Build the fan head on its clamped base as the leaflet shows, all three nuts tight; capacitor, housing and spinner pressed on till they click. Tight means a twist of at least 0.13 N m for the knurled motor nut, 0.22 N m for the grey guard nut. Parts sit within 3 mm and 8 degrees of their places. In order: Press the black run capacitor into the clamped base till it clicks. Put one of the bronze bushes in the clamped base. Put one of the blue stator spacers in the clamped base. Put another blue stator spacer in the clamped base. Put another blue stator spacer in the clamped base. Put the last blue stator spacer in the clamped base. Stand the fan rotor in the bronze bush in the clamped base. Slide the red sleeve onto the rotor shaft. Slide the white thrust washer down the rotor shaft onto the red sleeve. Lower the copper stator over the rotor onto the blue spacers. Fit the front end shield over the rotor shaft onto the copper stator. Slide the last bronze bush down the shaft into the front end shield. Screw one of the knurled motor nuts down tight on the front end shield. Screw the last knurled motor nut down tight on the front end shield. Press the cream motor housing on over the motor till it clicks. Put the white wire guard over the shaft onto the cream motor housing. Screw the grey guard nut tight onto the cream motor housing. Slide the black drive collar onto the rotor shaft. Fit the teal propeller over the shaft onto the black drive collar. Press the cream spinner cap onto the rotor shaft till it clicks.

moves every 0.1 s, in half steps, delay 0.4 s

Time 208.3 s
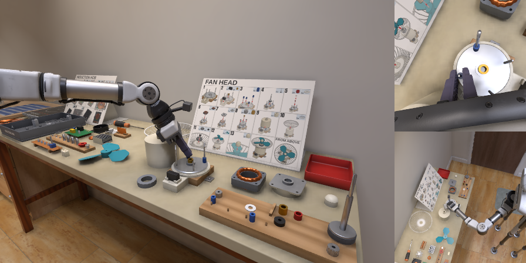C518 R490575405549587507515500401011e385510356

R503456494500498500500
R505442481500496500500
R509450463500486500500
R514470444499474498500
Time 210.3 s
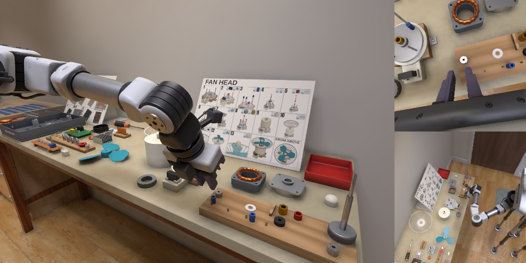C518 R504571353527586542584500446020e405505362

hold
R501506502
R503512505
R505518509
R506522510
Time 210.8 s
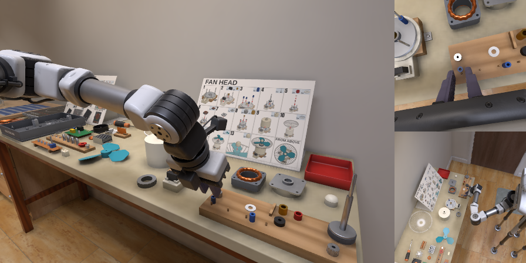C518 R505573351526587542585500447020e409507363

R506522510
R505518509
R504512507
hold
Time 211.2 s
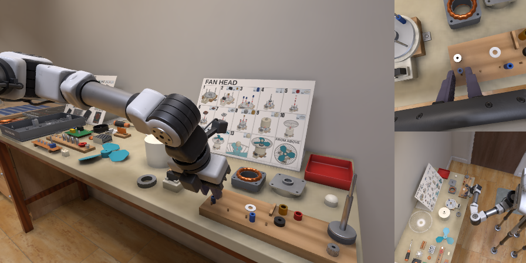C518 R506575352527587542585500447020e409508363

hold
R500500500500500500479
Re503492501
hold
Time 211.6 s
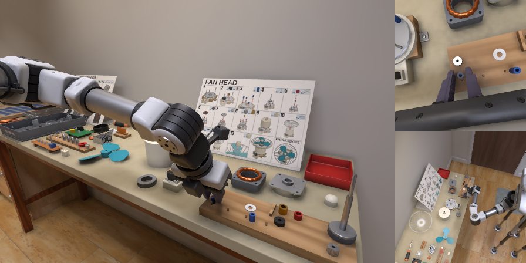C518 R507579354527587542585500447020e410510363

hold
hold
hold
hold
hold
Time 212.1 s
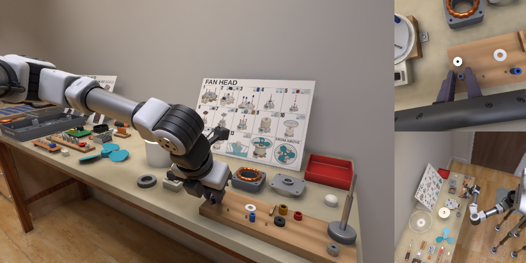C518 R507579354526587542585500447014e410510363

R500486500
R497470504
R485462522
R470458544
R457458563
R452456573
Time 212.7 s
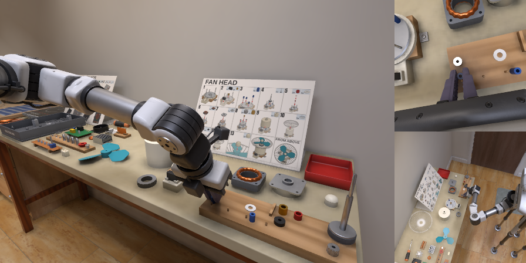C518 R507578354527587542585500447011e410509363

R449456577
R446458576
R447458578
R449458577
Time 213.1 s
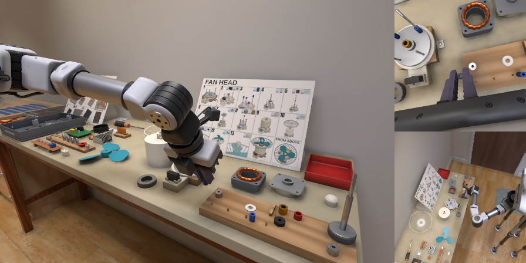C518 R501570362526587542585500447011e400503361

R455464571
R462474563
R475490546
R488502532
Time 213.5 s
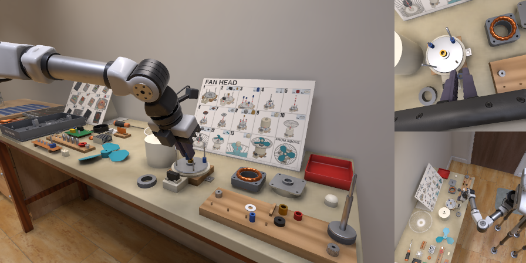C518 R490561378527587542585499447011e385496356

R497506515
hold
hold
R500500500
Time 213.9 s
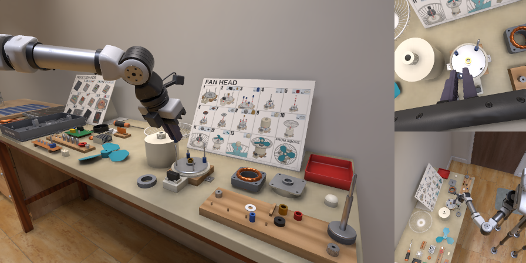C518 R482555391527587542585499447011e378493352

R500502500
R500508500
R499514498
R499514498
R500512500
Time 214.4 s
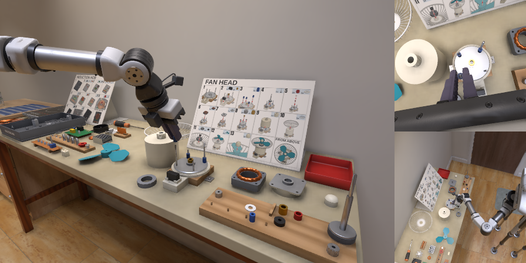C518 R482556393527587542585500447011e378494352

R500512500
R500512500
hold
hold
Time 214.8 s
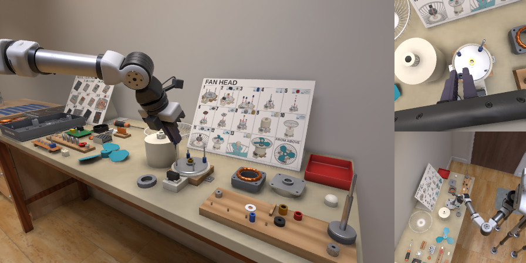C518 R481558393527587542585500447011e378495352

hold
R500512500
R500526500
R500540500e506514503
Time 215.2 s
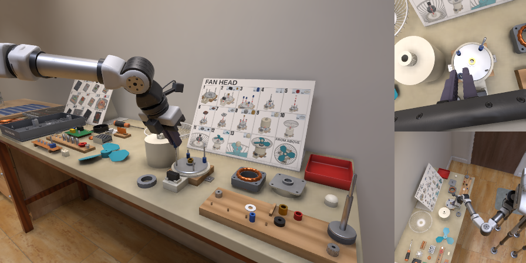C518 R481560393527587542585500447011e378497352

R500548500
R500548500
R500544500
R500534500
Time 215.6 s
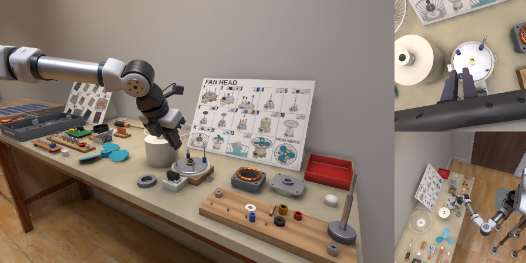C518 R481563393527587542585500447011e378498352

R500522500
R500512500
hold
hold
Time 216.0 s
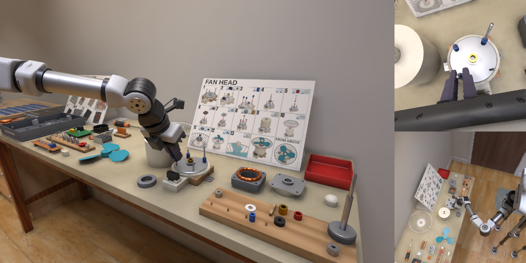C518 R481573393527587542585500447011e379503353

R500502500501500502510
R500502500501500502509
hold
hold
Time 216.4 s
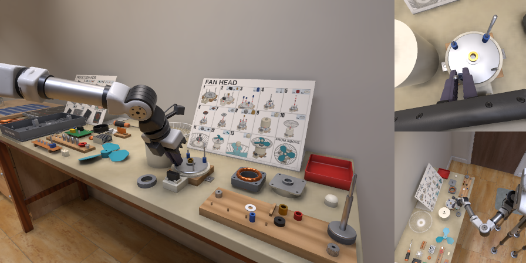C518 R481575393527587542585500447011e379505353

R500500500
hold
R499490498
R498478497
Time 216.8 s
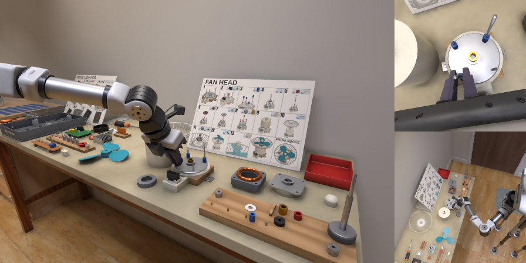C518 R481576393526587543585500447019e380505353

R490468483
R476466456
R479472438499496498500
R504482434499490498500
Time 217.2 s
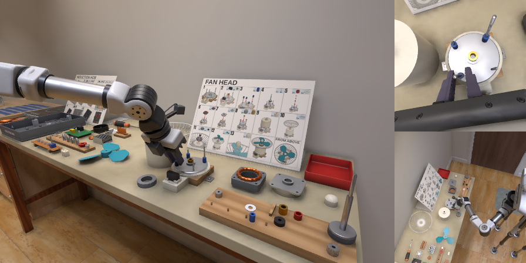C518 R481574393526587543585500447020e380504353

R531494432500480500500
R552500429498472501500e584510543
R566502429498468501500e609512551
R570504429500466500500
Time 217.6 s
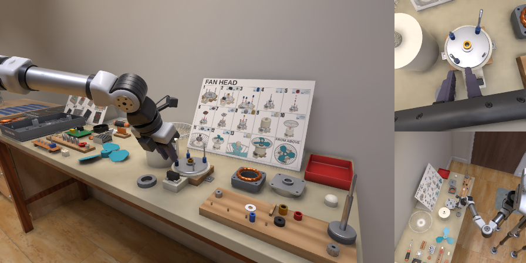C518 R478568383526586543586500449020e375501350

R572506428500466500500
R573506429500466500500
R573506427500466500500
R573506427500468500500e643506505
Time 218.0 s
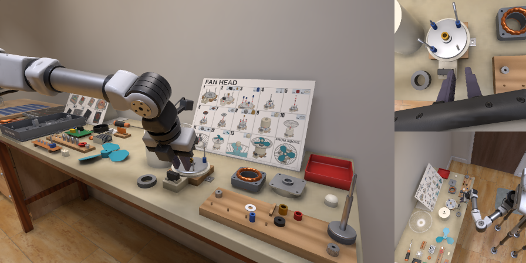C518 R489568369516587547595500467020e389502358

R572506428498468501500e649466492
R570506429500466500500
R567508435500468500500
R559510446500470500500
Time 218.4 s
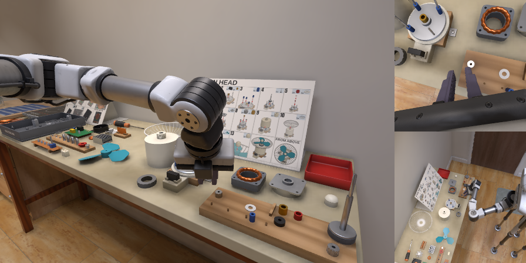C518 R505569353504587550600500492020e418509364

R547514465500478500500
R534516483
R519514496499498498500
R507506501
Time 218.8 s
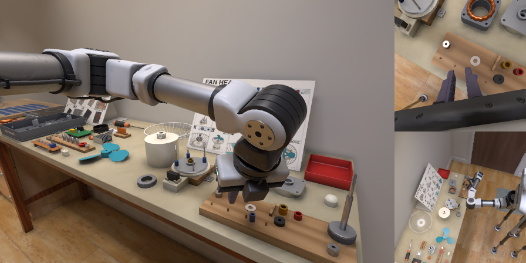C518 R520570339492587549599500516020e448507360

hold
R500500500
hold
R499506503e502494499
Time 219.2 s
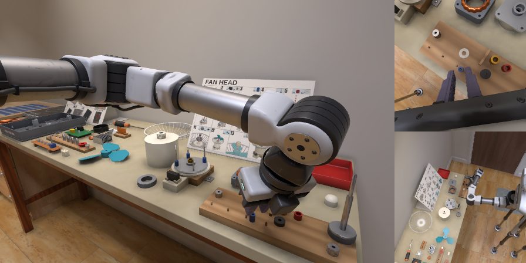C518 R526573336488587549597500523020e458511356

R499518510e501478502
R497526515e499478503
R495528516
R496520514
R498510505
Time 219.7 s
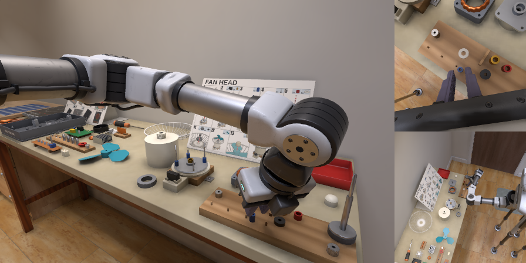C518 R526574336489587549597500523020e458510356

hold
hold
R500500500500500500480
hold
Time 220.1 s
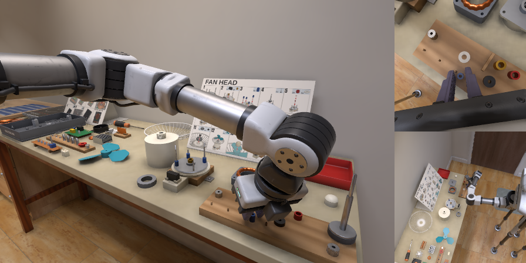C518 R525579339489587549597500523020e457508357

hold
hold
hold
hold
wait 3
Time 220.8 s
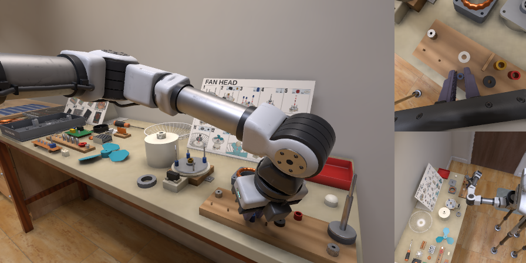C518 R525579339489587549597500523011e457509357

hold
R500484500e502474499
R496468505500502500500e497450504
R481464527500514500500e467448514
R463472553500526500500e427456525
R455472571500534500500
R449478572500536500500
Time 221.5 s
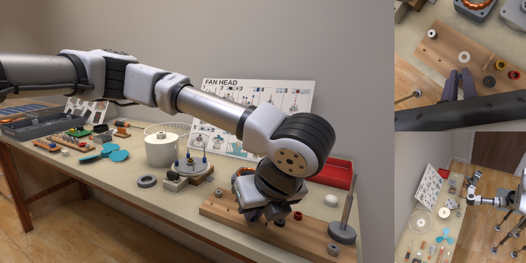C518 R525578339489587549597500523011e457507357

R450474574500536500500
R448478575500536500500e381484509
R448478575500536500500e379488501
R449478572500538500500e383484492
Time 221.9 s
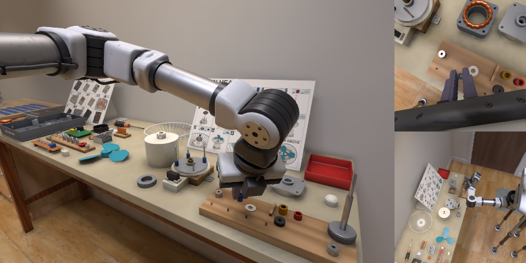C518 R519572349497587550600500507011e445496361

R451476571501538502500e388474485
R453480568500536500500e399478479
R460486559500534500500
R468492553502530499500
